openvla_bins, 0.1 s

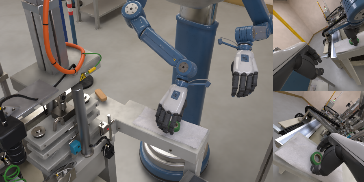R 183 162 1482, -1 79 61, -52 52 -68, 76, tips 22 17 176, 30 115 178, 6 114 178, -18 114 173, -39 117 155. L 472 1 1479, -3 89 46, 16 -45 88, 24, tips 21 -43 177, 30 -89 178, 6 -89 178, -18 -90 173, -39 -92 155. Camera 1087, -1 -78 -63

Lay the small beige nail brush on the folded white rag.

127 127 127 128 128 128 141 128 128 128 128 128 128 128 128 128 128 128 128 128 128 128 128 128 128 128 128 128 45 128 128 128 128 128 128 128 128 128 128 128 128 128 128 128
